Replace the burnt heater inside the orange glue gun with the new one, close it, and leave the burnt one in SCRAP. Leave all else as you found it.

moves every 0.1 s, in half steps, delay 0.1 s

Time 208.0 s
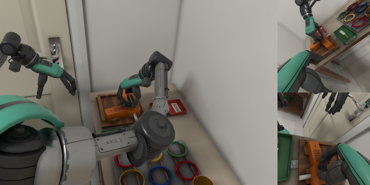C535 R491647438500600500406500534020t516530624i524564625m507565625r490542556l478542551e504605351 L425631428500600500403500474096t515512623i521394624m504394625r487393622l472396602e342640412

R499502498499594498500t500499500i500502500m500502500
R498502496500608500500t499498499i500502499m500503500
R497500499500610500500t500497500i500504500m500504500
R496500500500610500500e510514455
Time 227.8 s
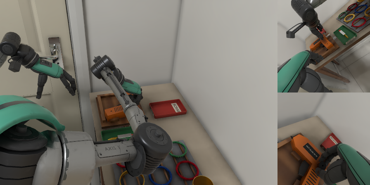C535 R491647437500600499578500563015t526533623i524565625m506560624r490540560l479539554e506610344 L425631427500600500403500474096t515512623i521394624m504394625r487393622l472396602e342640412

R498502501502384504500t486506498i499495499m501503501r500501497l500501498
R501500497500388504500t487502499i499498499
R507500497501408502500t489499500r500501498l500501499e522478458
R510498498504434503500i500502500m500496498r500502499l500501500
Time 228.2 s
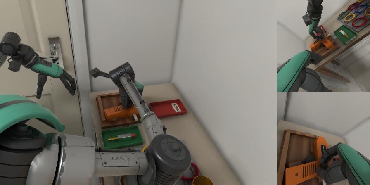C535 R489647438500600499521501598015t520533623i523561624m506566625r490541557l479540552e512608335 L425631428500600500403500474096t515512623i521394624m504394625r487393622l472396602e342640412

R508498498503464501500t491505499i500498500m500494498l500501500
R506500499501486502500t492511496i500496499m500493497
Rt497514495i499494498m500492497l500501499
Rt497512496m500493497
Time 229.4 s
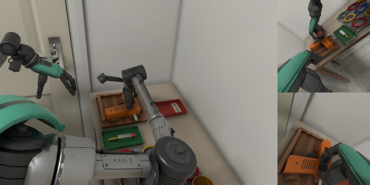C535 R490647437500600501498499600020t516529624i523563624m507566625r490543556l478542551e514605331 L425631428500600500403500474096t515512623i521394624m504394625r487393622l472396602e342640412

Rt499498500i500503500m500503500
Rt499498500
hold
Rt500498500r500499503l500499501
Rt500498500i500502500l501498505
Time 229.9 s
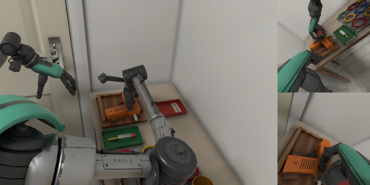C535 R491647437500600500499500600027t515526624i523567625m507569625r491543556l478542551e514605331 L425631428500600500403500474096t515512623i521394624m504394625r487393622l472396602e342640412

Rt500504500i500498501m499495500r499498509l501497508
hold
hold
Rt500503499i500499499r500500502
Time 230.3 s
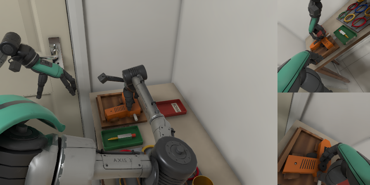C535 R491647437500600500499500600023t515528624i524566625m506566625r490540564l479539558e514605331 L425631428500600500403500474096t515512623i521394624m504394625r487393622l472396602e342640412

Rt501515496i499494498m500494498r500500499l500501499
Rt503525491i499489496m500489495r500500497l501500497
R500500500500512500500t503527490i498487496m500487494
R500500500499532498500t502525490r500500497l501501497
R499500498499560498500t502524491m499487495r500500497l501501497
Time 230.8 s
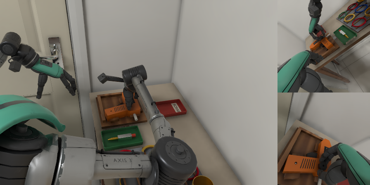C535 R491647437500600500501500600018t516531623i524564625m506564625r490540563l479539557e514605331 L425631428500600500403500474096t515512623i521394624m504394625r487393622l472396602e342640412

R500500500499588498500t502522492i498489497m499488495
R500500500499606498500t503519493i499490497m499489495r500501497l500500498
R499500503498614496500t502517495i499492498m500491497r500501497l500500498e462516574
R499498503498614496500t502514495i499493498m500493497
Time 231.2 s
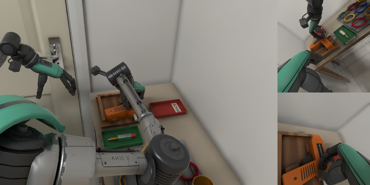C535 R490647437499600500561500579017t515531624i524564625m506564624r490541559l479540554e508609341 L425631428500600500403500474096t515512623i521394624m504394625r487393622l472396602e342640412

R499498503498614496500t502512497i499494499m500493498r500501498l500501498
R501498502499602498500t503511497i499496499m500495498r500501498
R500498500499580498500t503510497
R500498500499552498500t503510497i499497499r500501499l500501499
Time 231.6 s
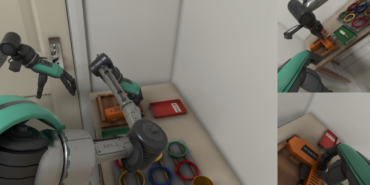C535 R490647438500600500597500525018t514530624i524563625m506564625r490542557l479541552e499612353 L425631428500600500403500474096t515512623i521394624m504394625r487393622l472396602e342640412

R499498498499524498500t503508498i499498499m500496498
Rt502509498i499497499r499501499
Rt502511497i499496499m500495498
Rt502514496i499494498m500493497
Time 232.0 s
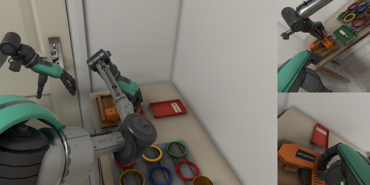C535 R490647438500600500600500501019t515530624i524564625m506564625r490542556l478542551e495613358 L425631428500600500403500474096t515512623i521394624m504394625r487393622l472396602e342640412

R500500500500496500500t502515495i499493498
R500500500500480500500t502515496m499492497e516492488
R500500500500460500500
R502498499499434503500t502515495i499493498
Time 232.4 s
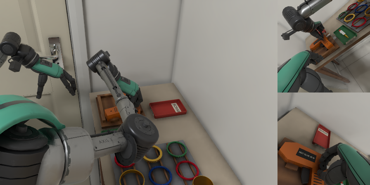C535 R490647438500600500599500510018t515531624i524564625m506564625r490543556l478542551e496612357 L425631428500600500403500474096t515512623i521394624m504394625r487393622l472396602e342640412

R502500499499412503500
R501500497501398502500t501514496m501494498e559484423
R501500497501392502500t501513496i499494498
R501498497502394504500
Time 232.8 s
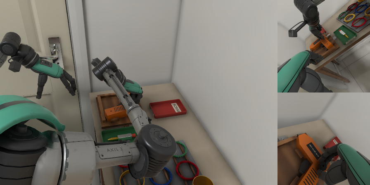C535 R490647438501600500569500572018t516531624i524564625m506563625r490543556l478542551e508609342 L425631428500600500403500474096t515512623i521394624m504394625r487393622l472396602e342640412

R502498499500398504500t500513497
R502498499502402504500t500512497
R502496499502406504500
R500496500502412504500e513482485
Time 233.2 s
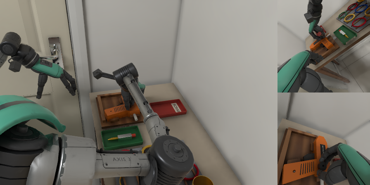C535 R491647437501600499508501600018t516530624i524564625m506563625r490543556l478542551e513606332 L425631428500600500403500474096t515512623i521394624m504394625r487393622l472396602e342640412

R500494500502418504500t499512497i499495499m500495498
R500496500502424504500t500511497
R501496502502428504500
R501496502501436502500t501509497
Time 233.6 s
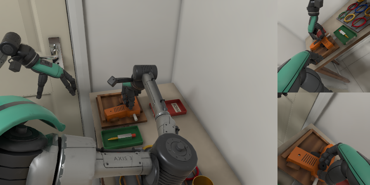C535 R491646437500600500455500590018t515530624i524564625m507564625r490543556l478542551e513604334 L425631428500600500403500474096t515512623i521394624m504394625r487393622l472396602e342640412

R500496500501446502500t501508498i499496499m500495499
R500496500500468500500m500496499
hold
R500500500500498500500t501508498
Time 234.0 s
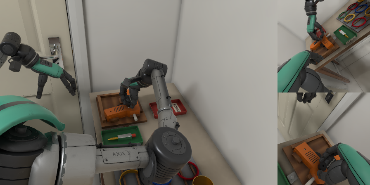C535 R491646438500600500435500576019t515530624i524564625m507564625r490543556l478542551e512605338 L425631428500600500403500474096t515512623i521394624m504394625r487393622l472396602e342640412

R499500498t501507498i499497499
hold
R500494500
R500486500t501508498
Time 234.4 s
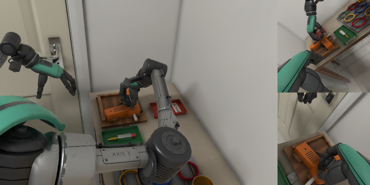C535 R491646437500600500435500576019t515530624i524564625m507564625r490543556l478542551e512605338 L425631428500600500403500474096t515512623i521394624m504394625r487393622l472396602e342640412

R502474499t501510498i499495499m499494498
R503462496500502500500t501511497
R518464482500512500500
R543478460500526500500t501510498e524482444
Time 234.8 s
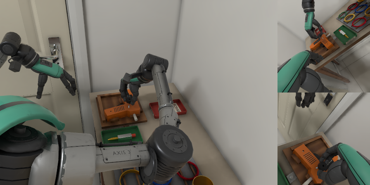C535 R491640437500600500435500576018t515530624i524564625m506564625r490543556l478542551e512603338 L425631428500600500403500474096t515512623i521394624m504394625r487393622l472396602e342640412

R566494440499540498500t501508498i499496499m501496498
R577500430499546498500t501507498
R578510427500546500500t500506498i499497499m500497498
R577520430500546500500t500505499i500498499m500497499r500500501l500500501
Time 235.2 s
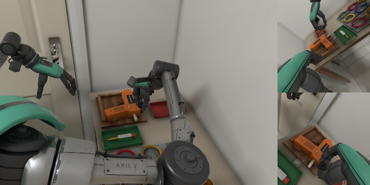C535 R505639425500600500459500591019t515530624i524564625m506564625r490543556l478542551e517600323 L425631428500600500403500474096t515512623i521394624m504394625r487393622l472396602e342640412

R561540442500538500500t500506499i500497499
R540564463500524500500t501510498i499495499m500495499
R518576482498512501500t501513497i499494499m500494498
R506566495m500493498
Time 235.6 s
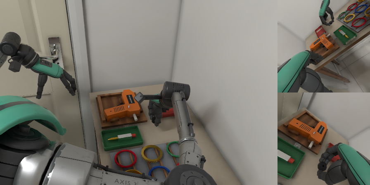C535 R516649415500600500480500598019t515530624i524564625m506564625r490543557l478542552e518599308 L425631428500600500403500474096t515512623i521394624m504394625r487393622l472396602e342640412

R500546500t501509498i499495499m500495498r500501499
R497530499t501506498i499496499m500496498
R499518498t501504499i499497499m500497499r501500500l501500500
Rt500504499i499498499r500499502l501499501
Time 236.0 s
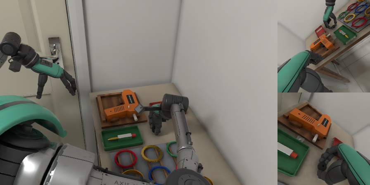C535 R516658415500600500481500598019t515530624i524564625m506564625r490543556l478542552e517602308 L425631428500600500403500474096t515512623i521394624m504394625r487393622l472396602e342640412

Rt500503499m500498499r500499503l501499502
Ri500499500r500499503l501499503
Rt500505499
Ri500498500
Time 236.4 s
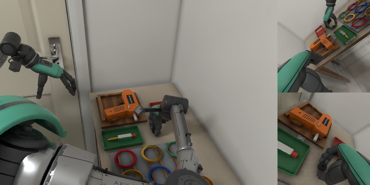C535 R516658414500600500481500598020t515529624i523564625m506564625r490542559l479540554e517602308 L425631428500600500403500474096t515512623i521394624m504394625r487393622l472396602e342640412

Rt500502500i500499500m500499500r500500499l500500499
Rt500499500i499500500m500501500
Rt500498500i500502500
Rt500498500i500503500m500502500
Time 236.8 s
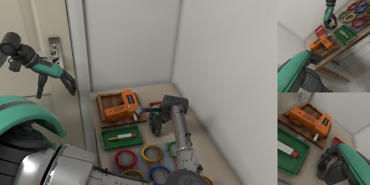C535 R516658414500600500481500598021t515528625i523564625m506565625r490542559l478540553e517602308 L425631428500600500403500474096t515512623i521394624m504394625r487393622l472396602e342640412

Rt500497500i500503500m500503500
Rt500494500i500507500m500506500r500500501l500500501
Rt500495500i500508500r500500502l500500502
Ri500508500m500504500l500500503
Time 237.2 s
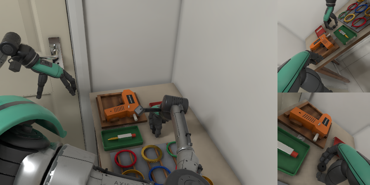C535 R516658414500600500481500598033t515522625i523570625m506570625r490542560l478540554e517602308 L425631428500600500403500474096t515512623i521394624m504394625r487393622l472396602e342640412

Rr500500502l500500503
Ri500503500r500500502
Rl500500502
Rr500500502
Ri501500500
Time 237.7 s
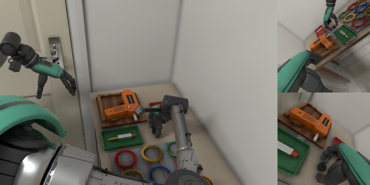C535 R516658414500600500481500598037t515521625i524575625m506571625r490542564l478540558e517602308 L425631428500600500403500474096t515512623i521394624m504394625r487393622l472396602e342640412

Ri501499500r500500502l501500501
hold
Ri500498500
Rr500499501l500499501 Li501500500r500508501l500501501
Ri499498500 Li502500500m501500500r500538496l502520507
Lm502500500r502563471l505552498
Rr500499501 Li502500500r502555450l507563471
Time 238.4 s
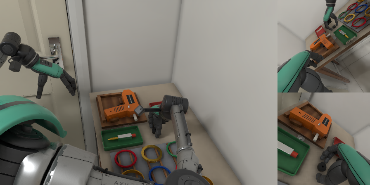C535 R516658414500600500481500598036t515521625i524573625m506571625r490541565l478539559e517602308 L425631428500600500403500474096t515512623i522395624m504394625r487418621l473407607e342640412

Lr502528451l505543452
Rm500501501 Lr501505472l502514460
Ll500500482
Lr500499497
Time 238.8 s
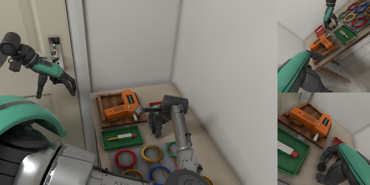C535 R516658414500600500481500598035t515521625i523573625m506571625r490540566l478539560e517602308 L425631428500600500403500474096t515512623i524395624m506394625r490460568l478461563e342640412

R500490500i500499500 L508500503t500495501i500509501m500506500r500500498l501500498
R500474500 L523502507t500489501i500514501m500511500
R500452500500508500500 L549502514t500489501i500514500m500512500
R500436496499524498500e507470486 L573502523t500487500i500505500m500512500
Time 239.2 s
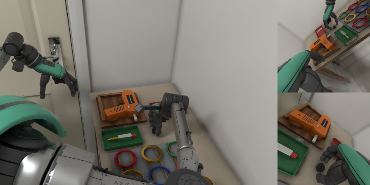C535 R516653414500600500483500599035t515521625i523572625m506572626r490540566l478539560e518601307 L430631429500600500403500474082t515503624i524408625m506404625r490460566l479461560e346640414

R501432493499542498500 L593504529t500495500i500504500m500505500
R501440488499554498500 L603506531t500494500m500505500
R498454487500556500500 L608506531502502499500t500495500i500505500
R498462490500548500500 L609506533t500484500i499508500m500507499r500500498l500499498
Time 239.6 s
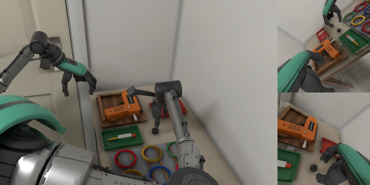C535 R516642413500600500511500599035t515521625i523572625m506572626r490540566l478539560e519596304 L447632434499600500403499474070t515496624i524412625m506410625r490460566l479461560e357637417

R499474494500534500500 L609506534t500496500i500502500m500502500r501500500l500499500e574464520
L609506534t500503500i500498500m501500500r500500501e563446534
L609508534501500497500r500500501l500500501e554430543
R500500500500500500500 L609508534e560430533
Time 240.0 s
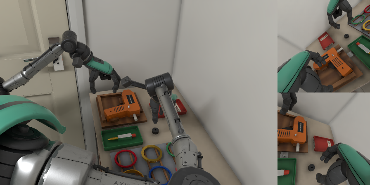C535 R516638411500600500530500595035t515521625i523572625m506572626r490540566l478539560e519595303 L469633441499600500403499475063t515491624i524414625m506413625r490460566l479460559e373629422

L602516533m500499500e569444509
L593526529
L569536520
L538538511
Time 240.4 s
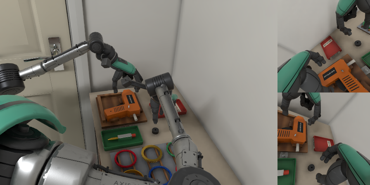C535 R516638412500600500530500595035t515521625i523572625m506572626r490540566l478539560e519595303 L489638447499600500403499476067t515494624i524413625m507412625r490460566l478460560e386617425

L513528505501500497500
L501514502
hold
L500500500
